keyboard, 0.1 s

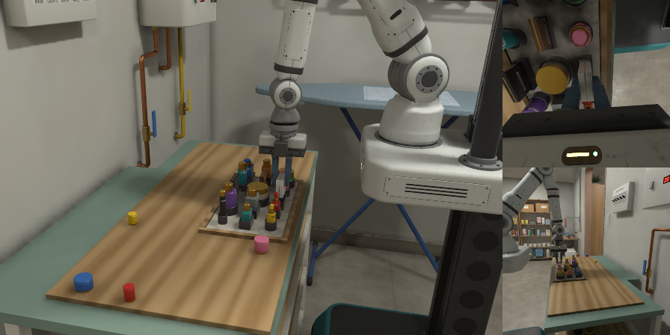R 87 453 1066, 0 100 0, 98 0 -21, 18. Base. Camera 544, 1 37 93, 100 -2 0

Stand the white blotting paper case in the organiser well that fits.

> f6 x3
